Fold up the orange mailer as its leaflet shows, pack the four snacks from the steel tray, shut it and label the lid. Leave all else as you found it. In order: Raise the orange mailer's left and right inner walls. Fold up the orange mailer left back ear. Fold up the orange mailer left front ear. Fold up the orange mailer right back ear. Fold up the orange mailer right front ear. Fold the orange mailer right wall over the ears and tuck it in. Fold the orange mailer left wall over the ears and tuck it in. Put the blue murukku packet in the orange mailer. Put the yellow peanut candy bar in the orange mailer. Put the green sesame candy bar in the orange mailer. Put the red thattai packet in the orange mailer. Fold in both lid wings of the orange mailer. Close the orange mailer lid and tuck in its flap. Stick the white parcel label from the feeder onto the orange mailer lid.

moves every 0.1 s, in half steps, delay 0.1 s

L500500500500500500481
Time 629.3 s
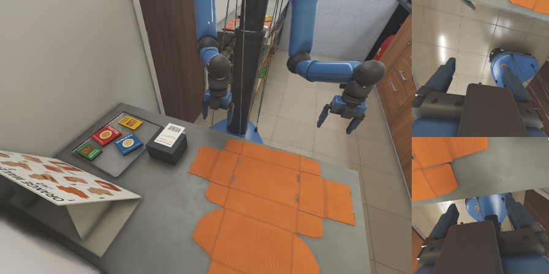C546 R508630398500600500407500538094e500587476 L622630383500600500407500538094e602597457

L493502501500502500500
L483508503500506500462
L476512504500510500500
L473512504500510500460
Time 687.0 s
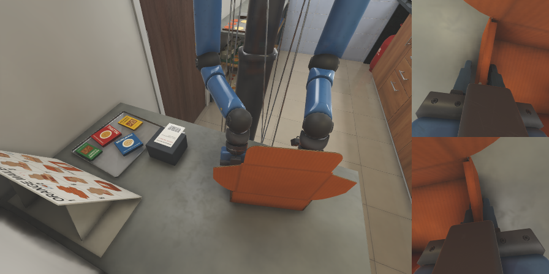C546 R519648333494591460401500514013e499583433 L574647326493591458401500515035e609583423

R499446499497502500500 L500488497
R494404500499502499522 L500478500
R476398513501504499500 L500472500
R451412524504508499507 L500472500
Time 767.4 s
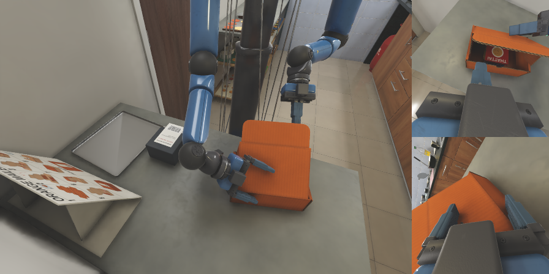C546 R539625319587547487455569443094e495573403 L567602364489564424401499514000e631577458

L409452478
L432464480
L470484490
L496496499
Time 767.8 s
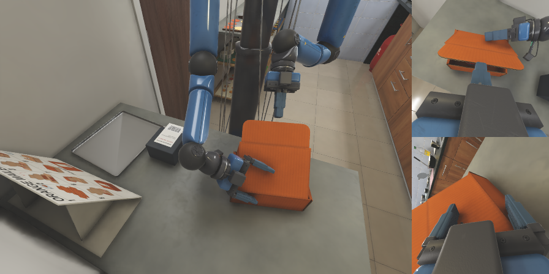C546 R539626319587547487455569443094e495573403 L551594360489567427401500515000e619582446

hold
hold
hold
hold
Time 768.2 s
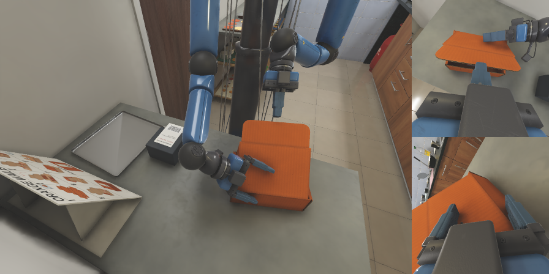C546 R539625319587547487455569443094e495573403 L551594360489567426401500515000e619582446

hold
L499500499
hold
hold
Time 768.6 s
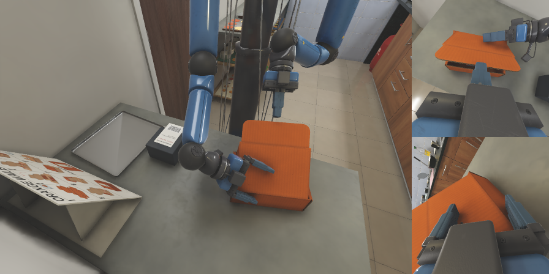C546 R539626319587547487455569443094e495573403 L551594360489567426401500515000e619582446

L500500500
L499506493
L497512486
L499512487
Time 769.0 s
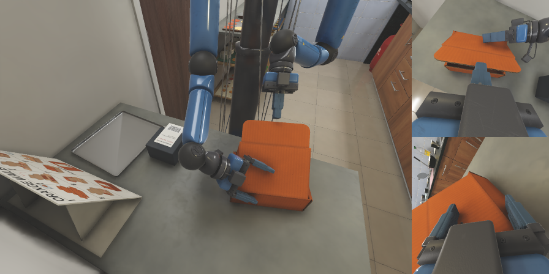C546 R539626319587547487455569443094e495573403 L550595358489567426401500515000e618582446

L500510492
L500510497
L500514503
L500522506
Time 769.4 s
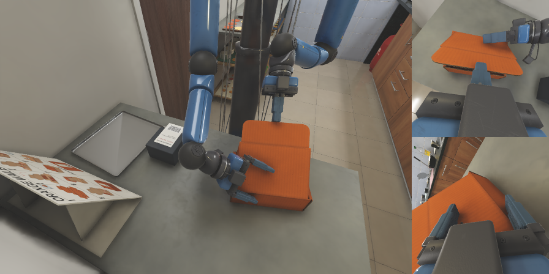C546 R539625320587547487455568443094e495573403 L551597358489567426401500515000e618582446

L501530507
L501538507
L500548506
L499560501
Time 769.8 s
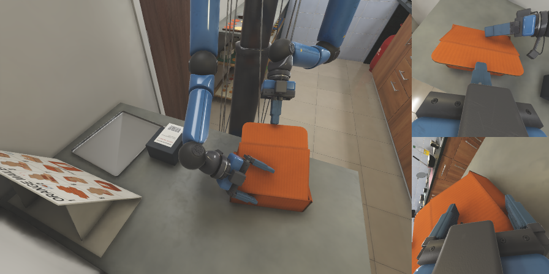C546 R539625319587547486454567442094e495573402 L551604361489567426401500514000e622581448

L497570492500500500500
L493574476
L493570467
R503504508499496499500 L493556465
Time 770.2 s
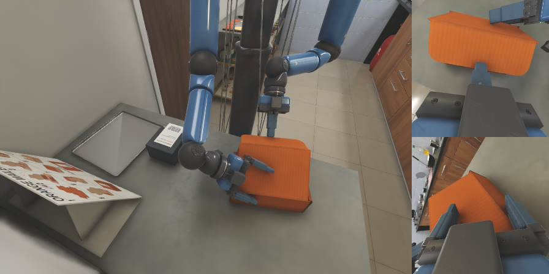C546 R539625319587547486454567442094e495573403 L551619357489567426401500514000e621581448

R501506510492494500500 L493542465
R501506513487492501500 L494532469
R501508513483490503500 L497528477
R503508511483490503500 L499522490
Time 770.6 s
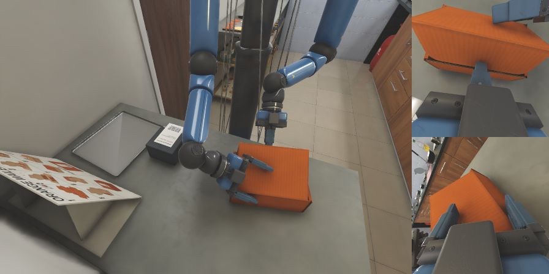C546 R539626320587546486457561433094e495574404 L549627351489567426401500515000e617582446

R501508510486490503500 L500520497
R503508511486490503500 L500518500
R504508510486492503500 L500516503
R503508508489492503500 L500510506
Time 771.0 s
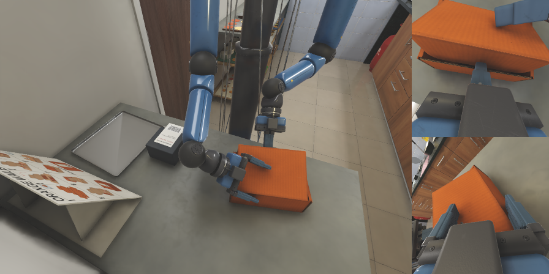C546 R539627322587546486460552424094e495574405 L550631351489567426401500514000e617582446

R503506508489492503500 L500504508
R501508510486490503500 L503500517
R503508511486490503500 L504498530
R503508508483490503500 L507498547
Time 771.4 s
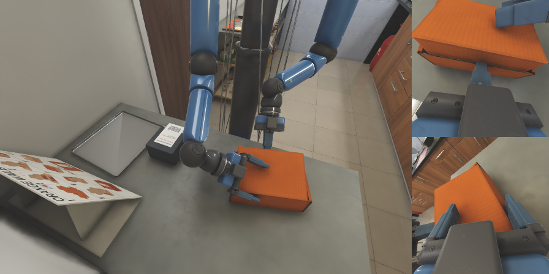C546 R539628323588547487465543417094e495575406 L550632355489567426401500515000e619582447

R503508508480488503500 L509496554
R501510510479488504500 L507496535
R501510510479488504500
R501510507479488504500
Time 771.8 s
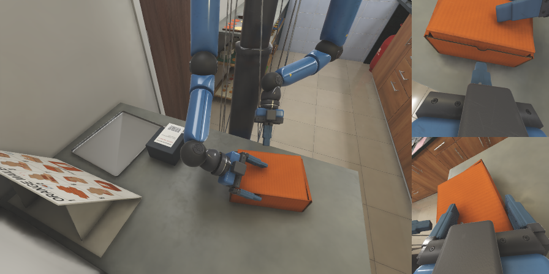C546 R540629325588547487471529409094e496575407 L551631363489567426401500515000e624581449

R501512507477488503500
R501512507479488504500
R500510506482490504500
R500510503489494503500
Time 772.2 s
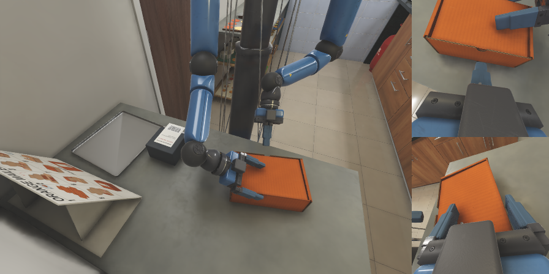C546 R540630326588546487479514403094e496575407 L551631363489567426401500514000e624581449

hold
R499514501
hold
hold
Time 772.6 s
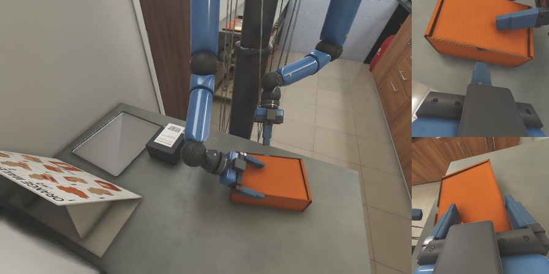C546 R540630326589545488480514403094e496575407 L551631363489567426401500514000e624581449

hold
R489506494518512501500 L500496500
R470498487541524499500 L500494500
R439486485548528497500 L499492501
R414482493544526499492 L500490503
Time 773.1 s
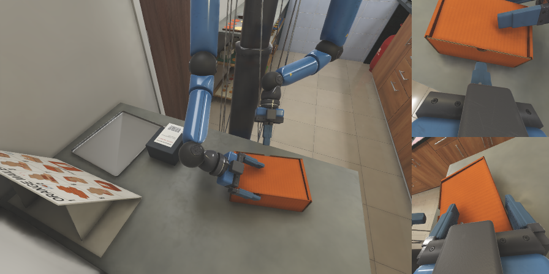C546 R535630324588546487469534411094e493575406 L551630363489567426401500515000e625581449

R412484514523524511500 L501490504
R422488535503520525483 L501490504
R438490551489516537500 L501490504
R453492558476512547474 L501490504
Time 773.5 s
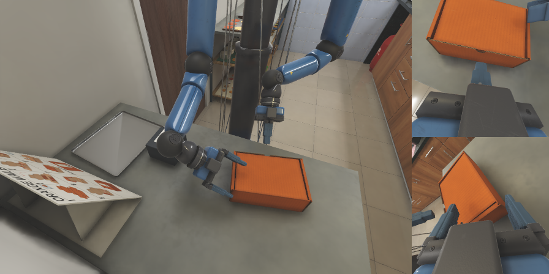C546 R517627328578558479450540423094e492580420 L551628363489567426401500515000e625581449

R462494561470508550500 L501492504
R463494562469508551465 L500492503
R460494562469508551500 L500490500
R460494562470508550483 L499490501
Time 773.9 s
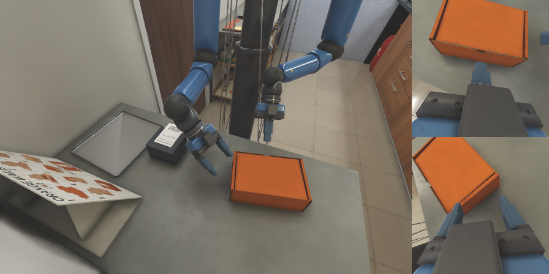C546 R508625342550576459436501423060e500583446 L551626364489567426401500515000e626581449

R462494561470508550500 L500490503
R462494561470508550490 L501492504
R460494562469508551500 L501492504
R460494562469510551491 L500490503
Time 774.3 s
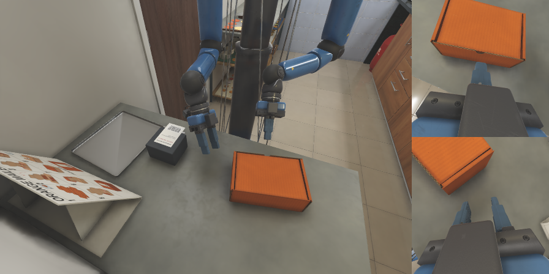C546 R499624355517577439439459432040e504578473 L552624365489567426401500514000e626580449

R463494557472510545500 L499490501
R468494550475508540500 L499492501
R469496545477506537491 L500494500
R473498538480506534500 L500494500
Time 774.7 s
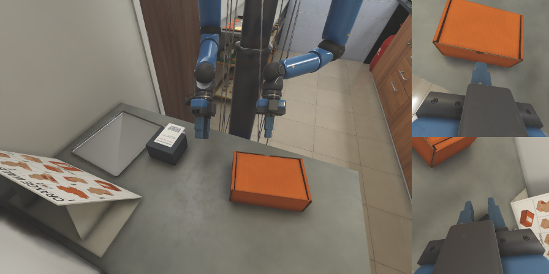C546 R491622368488564424454429447024e501569492 L551622365489567426401500515000e626580449

R477498531483504528500 L500494500
R480496528484504524500 L501496501
R480496528484506524500 L501496501
R486496517489504517500
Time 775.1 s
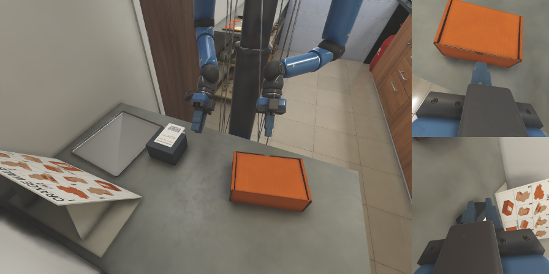C546 R487622375474550417469415458022e491565499 L552621365489567426401500515000e627580450

R493496504
hold
hold
hold
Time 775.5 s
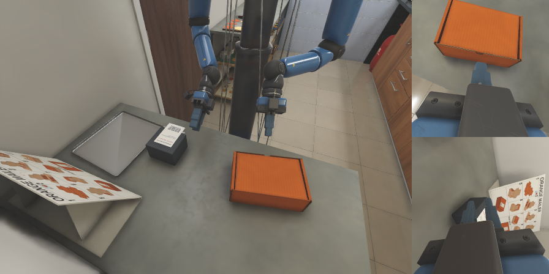C546 R485621376471545416473412462022e490564499 L552621365489567426401500515000e627580449

B495498501
B486492501
B475486502
B467482502
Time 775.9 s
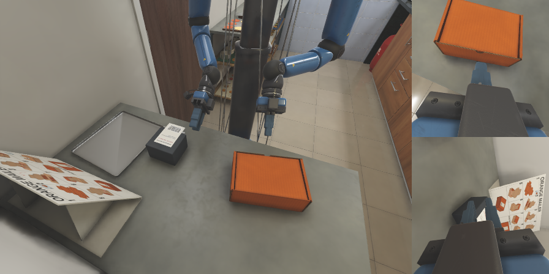C546 R484622379471546416473412461022e487564504 L551621368489567427401499514000e624580455

B465480503
B468481502
B475486502
B486493501
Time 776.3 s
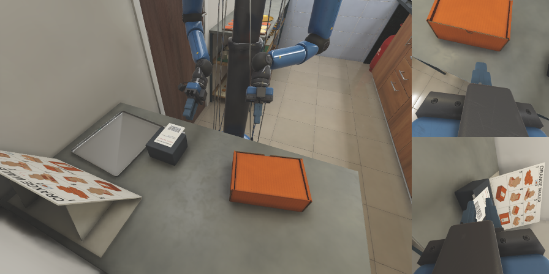C546 R476621396472545415473412462022e479564518 L542620386490566426401500514000e617580471

R506502489
L506504489
hold
hold
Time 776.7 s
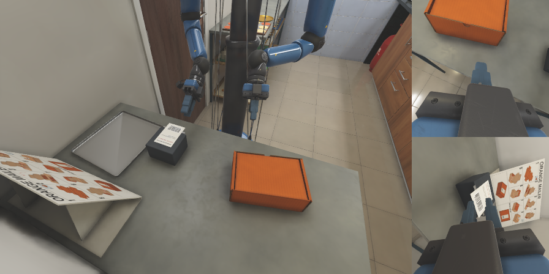C546 R476621396472546416474412461022e479564519 L543621386490567426401500513000e617580471

hold
hold
hold
hold
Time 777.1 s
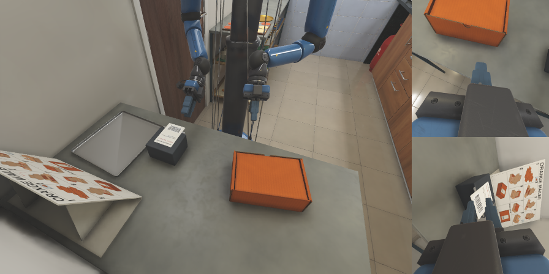C546 R476621397472545415473412462022e479564519 L542621387490567426401500513000e616580471

hold
hold
R497500503499500501500 L508500466506518494500
R494498508497500506500 L515498434511536491500
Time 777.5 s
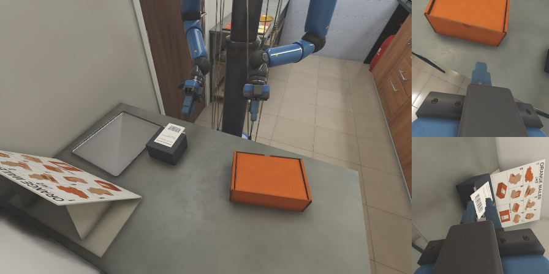C546 R476621397472545416474412461022e479564519 L543621385489568427401500516000e615580473

R493498510496502507500 L520494421511540491500
R494500506496502507500 L521494419510540490500
R496500504497502506500 L523496415511542489500
R496500504496500507500 L522496409514546489500
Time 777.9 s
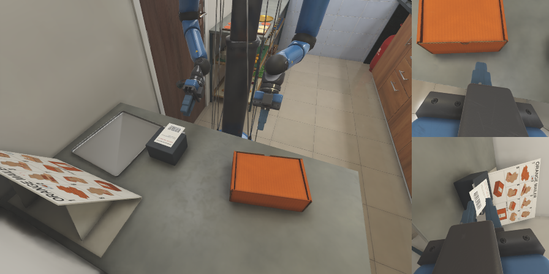C546 R475621399469541415478409464022e475564519 L547620368474575439410505544000e603582470

R494498506496500507500 L524496405514550489500
R493498507496502507500 L525494404513550487500
R493498507496502507500 L524494405513550487500
R494500508496502507500 L524494405513550487500
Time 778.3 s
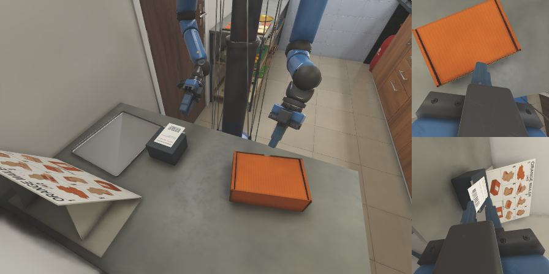C546 R473621400466537414482407467022e472563519 L553619347462583460433505574000e593582443

R494500508496502507500 L524496405513548487500
R494498506496500507500 L524496408513546487500
R494498506496500507500 L523494418511542489500
L513494453507524493500
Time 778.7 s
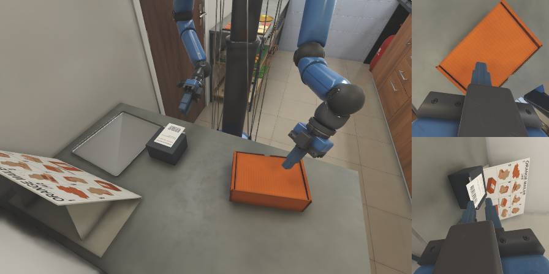C546 R472621402463532413487405470022e469563518 L558618326459589483465501594000e592570412

L504498487503508497500
hold
hold
hold
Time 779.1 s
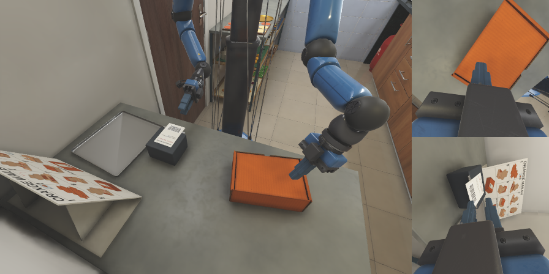C546 R472621402463531412488405471022e468563518 L559618322459591489472499596000e592567409

R500500500
L499502499
R497500500 L497502500
hold
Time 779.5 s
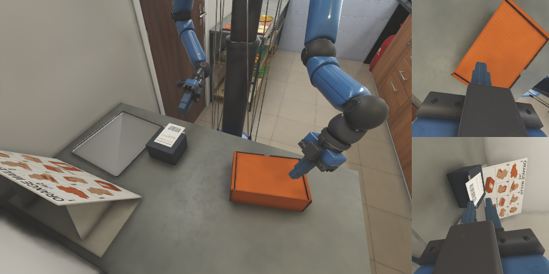C546 R472621402463531412488405471022e469563518 L559618322459591488472500596000e591568409

L500498503
hold
hold
R497510494492502503500
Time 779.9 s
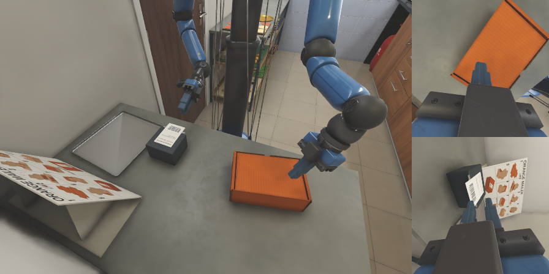C546 R472621402463531412488405471022e470563519 L559618323459591488472500596000e591568409

R491528486479502510500
R489538480470502513500
R489538480470502513500
R490532476475500511500
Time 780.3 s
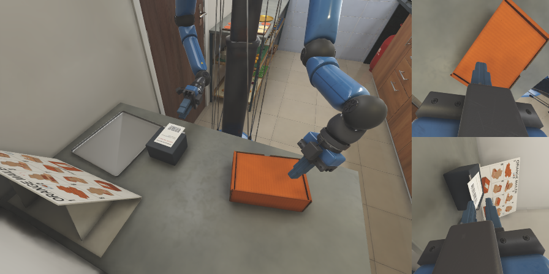C546 R470627399460514409495401488022e476570510 L559618323459591488471500596000e591568409

R487524470480500509500
R484516465487500504500
R483508460
R487502470
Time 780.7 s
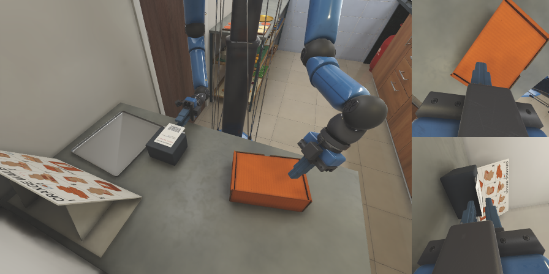C546 R467632392459499409500400501022e488576501 L559618323459591488471500596000e591568409

R493500487
hold
R500498503500500500496
hold
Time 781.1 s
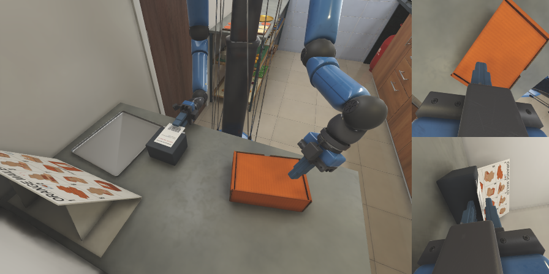C546 R465632389459500409500400501022e490576500 L559618322459591488471500596000e591568409

hold
hold
hold
R500500500500500500496
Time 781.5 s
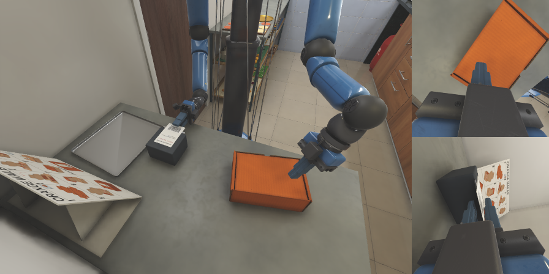C546 R465632389459500409500400501018e490576500 L559618323459591488471500596000e591568409

hold
R500500500500500500496
hold
R500500500500500500497
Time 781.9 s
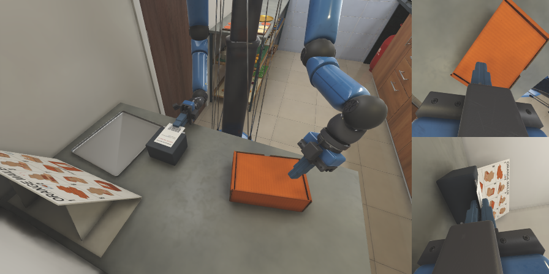C546 R465632389459500409500400501009e490576500 L559618323459591488471500596000e591568409

hold
R500500500500500500497
hold
R500498500
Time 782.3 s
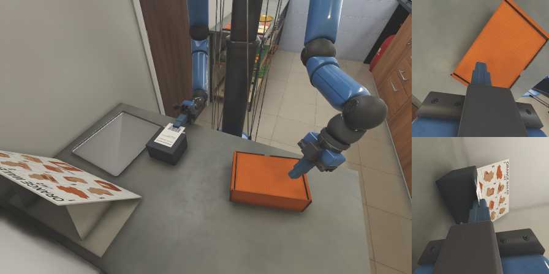C546 R465632389459499409500400501000e490576500 L559618323459591488471500596000e591568409

R500492500
R501480501
R501466504
R504450513
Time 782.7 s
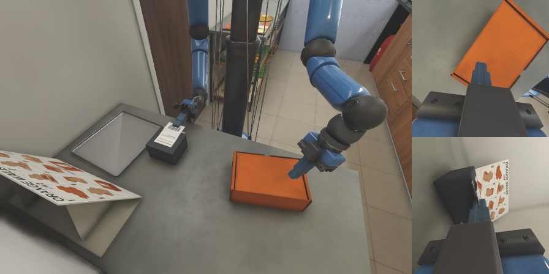C546 R465629389459500409500400500000e489575503 L559618322459591488471500596000e591568409

R509438517
R507450513
R503478506
hold
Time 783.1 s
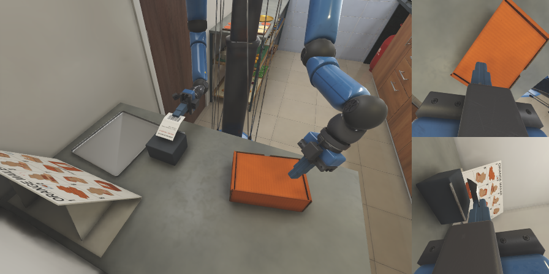C546 R466618392460500409500400500000e487571510 L559618323459591488471500596000e591568409

hold
R525498483501496501500
R552496467504494499500
R564498459506494497500
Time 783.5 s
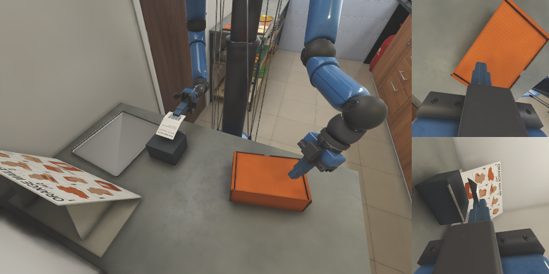C546 R470618390461500408500400500000e479572507 L559618323459591488471500596000e591568409

R575498453507494499500 L500500500
R590496443508492497500
R600496439508490497500
R602496438508490497500 L503500500
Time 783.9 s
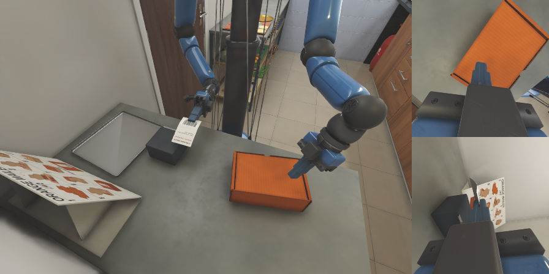C546 R488617378466506406498400494000e471577492 L559618323460591488471500596000e591568409

R600496439510490499500
R600496439510490499500
R600494439508490497500
R597496439510488496500
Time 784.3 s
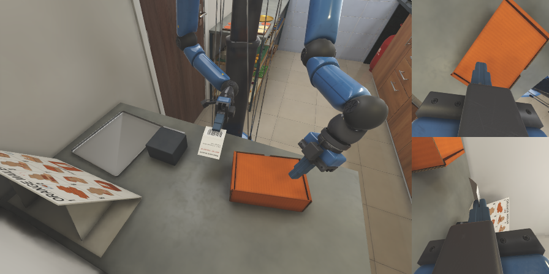C546 R511617365473513405497401487000e479582476 L559618323459591488471500596000e592568409

R597496439510488496500
R600494439508490497500
R600494439508490497500 L503498500
R597496442508490497500
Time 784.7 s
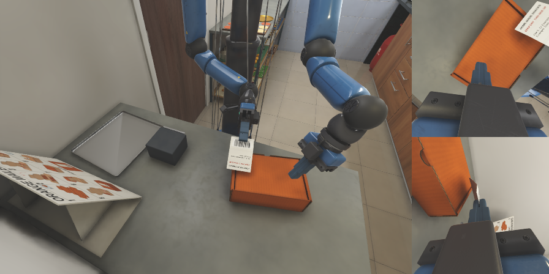C546 R533616351481520404496402480000e492583462 L559618323460591488471500596000e592568409

R565498460507492499500
R523498486
hold
hold
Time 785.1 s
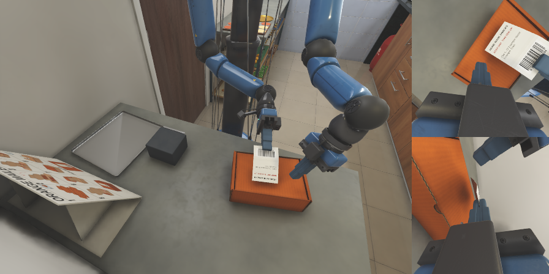C546 R545615344485524404497403476000e498582456 L560618322459591488471500596000e592568409

hold
R500500500
hold
L503500500
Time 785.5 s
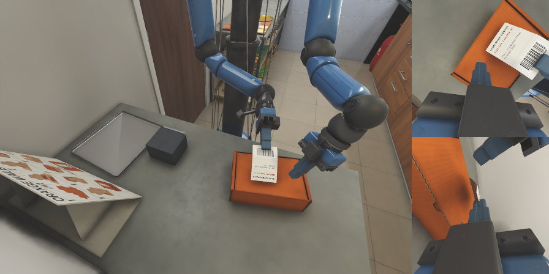C546 R544615345486524404497403476000e498582456 L559618323459591488471500596000e592568409

hold
hold
L499498501
hold
